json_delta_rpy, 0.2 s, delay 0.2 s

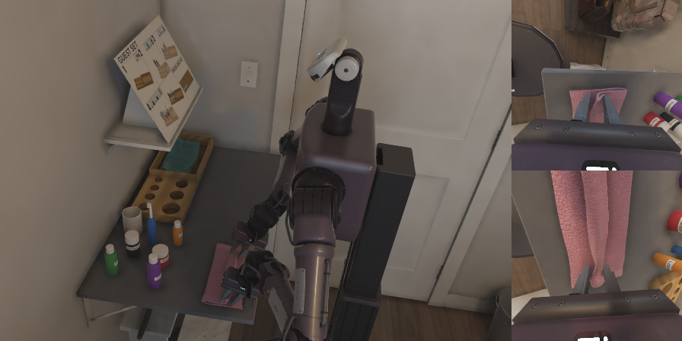R 292 -63 32, 40 -8 -91, 91 11 39, 24. L 274 132 29, 40 -8 -91, 91 12 39, 24. Base. Camera 93 1056 1160, 12 -81 -57, -98 -19 7

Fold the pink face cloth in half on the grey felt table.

{"right": {"position": {"x": -0.3, "y": 0.5, "z": 7.1}, "rotation": {"roll": -0.2, "pitch": 2.2, "yaw": 0.0}, "grip": 0.31}, "left": {"position": {"x": 0.0, "y": -1.9, "z": 8.4}, "rotation": {"roll": -0.3, "pitch": 1.9, "yaw": -0.5}, "grip": 0.31}}
